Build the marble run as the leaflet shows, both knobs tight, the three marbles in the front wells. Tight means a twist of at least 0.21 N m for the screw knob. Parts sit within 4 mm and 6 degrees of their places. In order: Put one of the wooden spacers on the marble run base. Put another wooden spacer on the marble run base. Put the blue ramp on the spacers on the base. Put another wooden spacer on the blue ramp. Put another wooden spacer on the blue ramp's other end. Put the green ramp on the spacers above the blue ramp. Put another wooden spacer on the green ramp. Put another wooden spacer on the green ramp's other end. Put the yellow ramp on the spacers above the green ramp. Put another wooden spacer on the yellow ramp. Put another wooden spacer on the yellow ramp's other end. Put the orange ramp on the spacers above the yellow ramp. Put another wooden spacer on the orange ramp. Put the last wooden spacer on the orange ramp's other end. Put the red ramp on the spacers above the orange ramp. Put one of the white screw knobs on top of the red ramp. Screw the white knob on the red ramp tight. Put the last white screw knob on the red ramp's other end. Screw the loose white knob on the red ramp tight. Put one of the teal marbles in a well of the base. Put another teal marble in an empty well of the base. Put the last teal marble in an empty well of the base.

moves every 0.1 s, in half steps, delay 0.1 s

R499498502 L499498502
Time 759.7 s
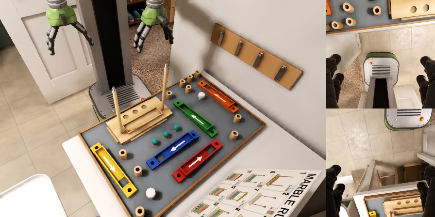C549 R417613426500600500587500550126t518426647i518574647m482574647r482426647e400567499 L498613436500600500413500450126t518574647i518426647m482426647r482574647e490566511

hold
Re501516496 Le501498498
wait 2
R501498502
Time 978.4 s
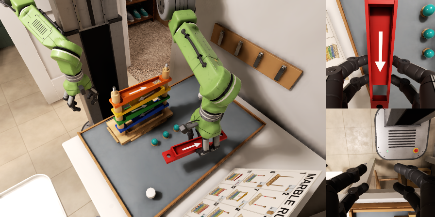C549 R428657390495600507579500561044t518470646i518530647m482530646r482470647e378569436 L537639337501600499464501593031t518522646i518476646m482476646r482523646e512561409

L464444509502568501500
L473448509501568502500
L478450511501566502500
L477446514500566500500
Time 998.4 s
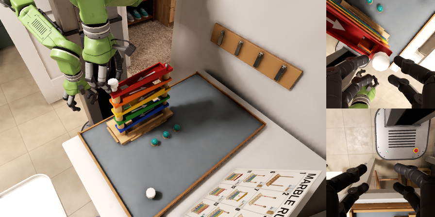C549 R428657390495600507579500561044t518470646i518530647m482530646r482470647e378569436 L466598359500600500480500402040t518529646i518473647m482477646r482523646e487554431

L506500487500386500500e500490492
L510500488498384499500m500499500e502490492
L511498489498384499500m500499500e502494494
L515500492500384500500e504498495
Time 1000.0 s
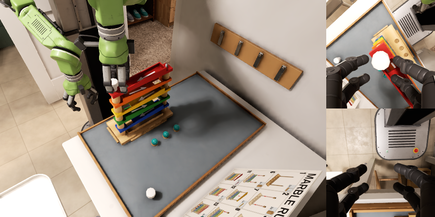C549 R428657390495600507579500561044t518470646i518530647m482530646r482470647e378569436 L475598359500600500488500599039t518527646i518473647m482473647r482526647e489553433

Re500498500 L491498516500386500500e499508510
L490498514500384500500e498504508
L487500511500384500500t500498500i500503500m500503500r500497500e496500505
L486502506500384500500t500492500i500509500m500508500r500492500e497496503
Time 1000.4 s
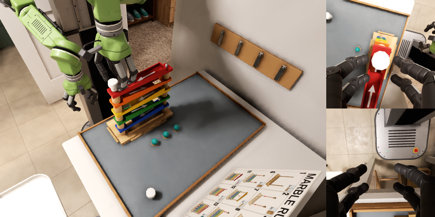C549 R428657390495600507579500561044t518470646i518530647m482530646r482470647e378569436 L473598362500600500417500556039t518527646i518473647m482473647r482526647e489554435

L484500504500392500500t500489500i500512500m500512500r500488500e496498499
L491500504500432500500t500489500i500512500m500511500r500489500
L498500501t500495498i500510496m500509497r500492497
Lt500483492i500528486m500523488r500477488
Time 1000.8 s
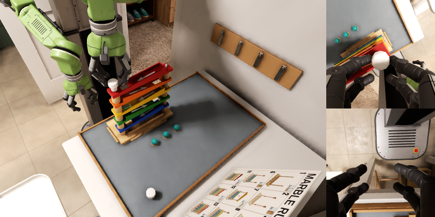C549 R428657390495600507579500561044t518470646i518530647m482530646r482470647e378568436 L470598363500600500401500487025t518520647i518479648m482483647r482516647e488554436

Lt500471484i500542473m500535477r500465477
L502500501499508502500t500469482i500544470m500532477r500468477
L508498500499548502500t500466481i500547469m500530479r500470479
L515498500500592500500
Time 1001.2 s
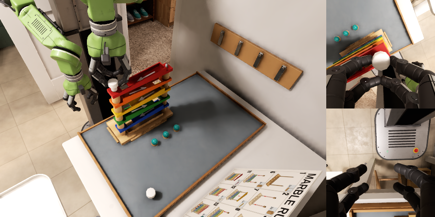C549 R428657390495600507579500561044t518470646i518530647m482530646r482470647e378568436 L470598363500600500401500488022t518519646i518481646m482495641r482505641e488554436

L518498497500612500500
L517498492500616500500t500467482
L515498490500616500500e503506488
L512498487500616500500e501498488
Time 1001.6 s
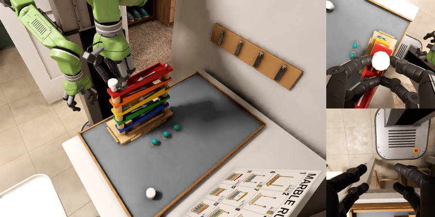C549 R428657390495600507579500561044t518470646i518530647m482530646r482470647e378568436 L473598362500600500420500560022t518519646i518481646m482495641r482505641e489557434

L508498486500616500500e502496486
L504498485499618502500e500496485
L500498484499618502500e498496485
L496498484498616501500e496498484
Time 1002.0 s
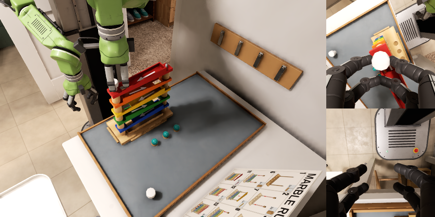C549 R428657390495600507579500561044t518470646i518530647m482530646r482470647e378568436 L475598359500600501494499600022t518519646i518481646m482495641r482505641e489557431

L494498486498616499500e495498488
L489498487500616500500e493496488
L486498490500616500500e493498488
Re500500500 L485498494499616502500e494504490
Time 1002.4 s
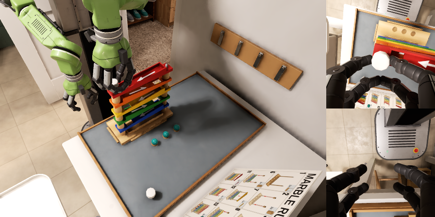C549 R428657390495600507579500561044t518470646i518530647m482530646r482470647e378569436 L473598355500600500573500569022t518519646i518481646m482495641r482505641e488556428

L484496498499618502500e493500496
L483498501500618500500e492498498
L484498506498616499500e494500500
L485496508499616502500e495502505
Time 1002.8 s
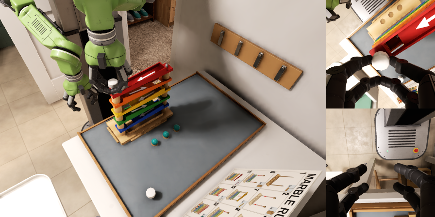C549 R428657390495600507579500561044t518470646i518530647m482530646r482470647e378568436 L470598354500600500599500488022t518519646i518481646m482495641r482505641e487556427

L486496513500616500500e496500507
L489498516500616500500e497498510
L493496517500616500500e499498512
L495496517500616500500e501502513
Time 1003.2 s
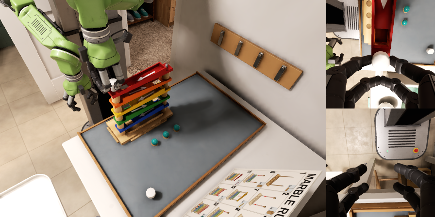C549 R428657390495600507579500561044t518470646i518530647m482530646r482470647e378568436 L467598356500600500556500417022t518519646i518481646m482495641r482505641e486557428

L499498518500616500500e503502513
L503496519500618500500t500474488i500538480m500523486r500477486e504498516
Re498504499 L507496519500618500500t500491497i500514495m500509496r500491496e505498518
L510498517500616500500t500501500i500500501m500500501r500500501
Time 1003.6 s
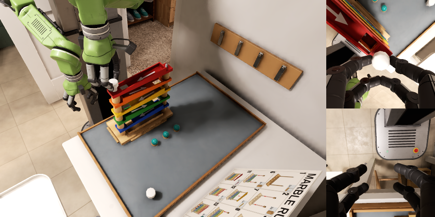C549 R428657390495600507579500561044t518470646i518530647m482530646r482470647e378568436 L466598360500600500472500404022t518519646i518481646m482495641r482505641e487557431

L515498514500616500500t500501500i500499500m500499500r500501500
L514498510500602500500t500501499i500499499m500499499r500501499
L505500504500520500500t500501499i500498499m500499499r500501499
L493500496500432500500t500505500i500495500m500492501r500508501
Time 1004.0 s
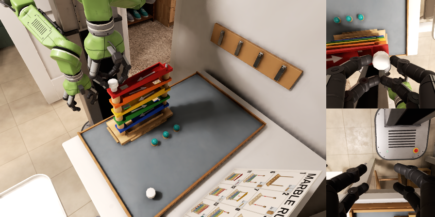C549 R428657390495600507579500561044t518470646i518530647m482530646r482470647e378569436 L468598363500600500410500456027t518522646i518479647m482493642r482507642e488560433

L488500490500392500500t500507500i500494500m500486503r500514503
L489498489500384500500t500506501i500496500m500485504r500515504
L494498486500384500500t500502501m500488504r500512504
L498500485500384500500t500499500m500492502r500508502e497480487
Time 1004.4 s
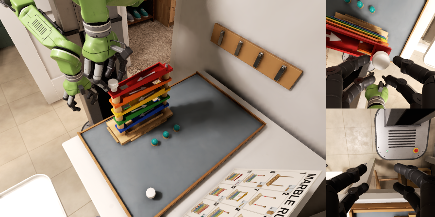C549 R428657390495600507579500561044t518470646i518530647m482530646r482470647e378569436 L466598361500600500456500410038t518528646i518474647m482481644r482519644e487555432

L502500484500384500500t500498500e499488487
Re500500500 L504498485500384500500e499484487
L508500486500384500500e501488490
L511498489500384500500e502496492
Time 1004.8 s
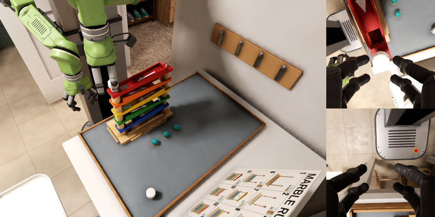C549 R428657390495600507579500561044t518470646i518530647m482530646r482470647e378569436 L466598357500600500540500408038t518527646i518473646m482474646r482526646e486551429

L515500492500384500500e504500493
L518500495500384500500e505498497
L519498497500384500500e506500500
L518498501500384500500e506502502
